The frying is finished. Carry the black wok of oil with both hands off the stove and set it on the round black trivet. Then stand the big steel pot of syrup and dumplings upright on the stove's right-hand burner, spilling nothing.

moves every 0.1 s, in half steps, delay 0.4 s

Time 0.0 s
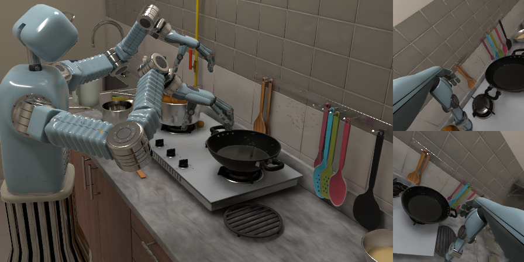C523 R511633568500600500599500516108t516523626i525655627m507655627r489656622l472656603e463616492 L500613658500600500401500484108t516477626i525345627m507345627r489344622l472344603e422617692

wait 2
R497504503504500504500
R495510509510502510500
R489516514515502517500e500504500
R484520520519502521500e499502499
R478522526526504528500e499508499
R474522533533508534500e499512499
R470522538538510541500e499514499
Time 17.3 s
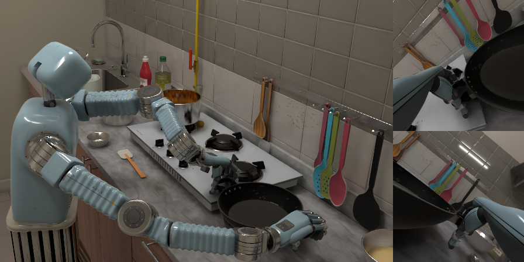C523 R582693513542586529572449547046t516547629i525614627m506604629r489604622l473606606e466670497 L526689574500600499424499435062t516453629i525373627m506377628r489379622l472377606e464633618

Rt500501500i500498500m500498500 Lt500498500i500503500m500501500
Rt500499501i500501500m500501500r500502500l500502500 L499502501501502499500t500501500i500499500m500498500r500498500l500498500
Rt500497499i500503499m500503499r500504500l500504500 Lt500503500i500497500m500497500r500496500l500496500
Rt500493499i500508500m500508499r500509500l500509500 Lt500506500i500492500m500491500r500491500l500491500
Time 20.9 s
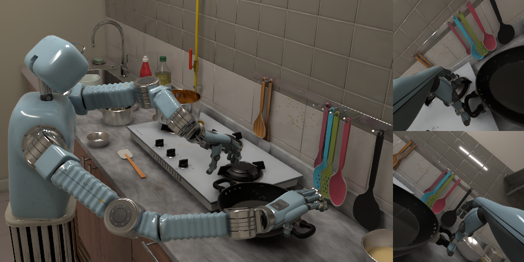C523 R575674509542586528571450549095t516534626i525645627m506645627r489645622l472648606e460664489 L526669574500600500424500435096t516467627i525355627m507355627r489354623l472352607e462623617

R499462501e502456510 L500462500e493472496
R499460501e502454510 L500462500e493470496
R499462501e502454510 L499462501e493472496
R500460500e502452510 L499458501e494470497
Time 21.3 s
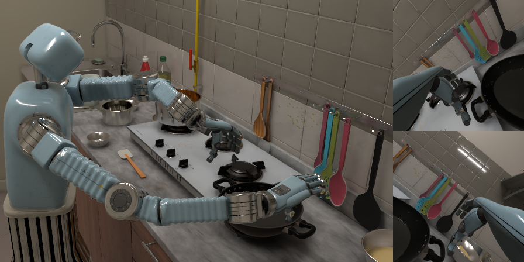C523 R575664509542586528571450549095t516534626i525645627m506645627r489645622l472648606e461653492 L525658574500600500424500435096t516467627i525355627m507355627r489354623l472352607e461617617

R500458500e502452510 L500460500e494470497
R499460501e502452507 L500462500e496470496
R499464501e500452508 L499464501e496472496
R500460500e502450510 L497460500e496470496
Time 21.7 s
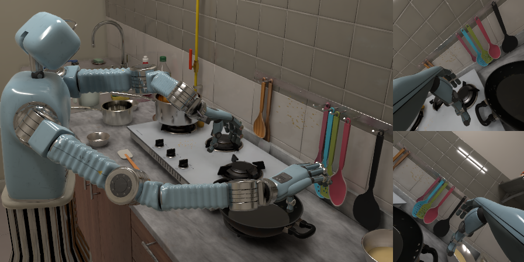C523 R575655509542586528571450549095t516534626i525645627m506645627r489645622l472648606e461643494 L525650574500600500424500435096t516467627i525355627m507355627r489354623l472352607e459611616

R500460500e503452508 L500460500e496470496
R500462500e502454507 L500464500e496470496
R499464501e500456506 L499466501e497472497
R499462501e502452507 L499462501e497472497
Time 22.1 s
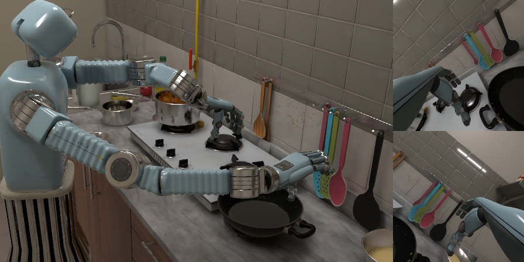C523 R575647509542586528571450549095t516534626i525645627m506645627r489645622l472648606e461633496 L526641574500600500424500435096t516467627i525355627m507355627r489354623l472352607e458604615

R499462501e502450507 L499460501e496470496
R499458501e502448507 L500460500e496470496
R500456500e503444506 L500458500e496468496
R500458500e503446506 L499460501e496470496
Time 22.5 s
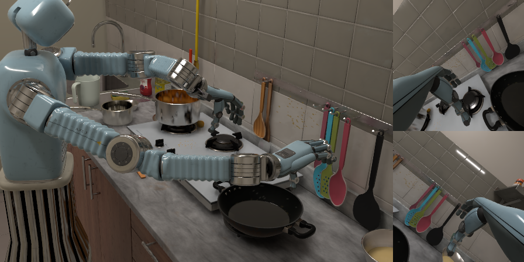C523 R576638509542586528571450549095t516534626i525645627m506645627r489645622l472648606e462622498 L526633574500600500424500435096t516467627i525355627m507355627r489354623l472352607e457598614

R500460500e503450506 L499460501e497472494
R499464501e503454506 L499464501e497476494
R499466501e503448506 L499468501e497480494
R499472501e504440507 L500472500e497482494
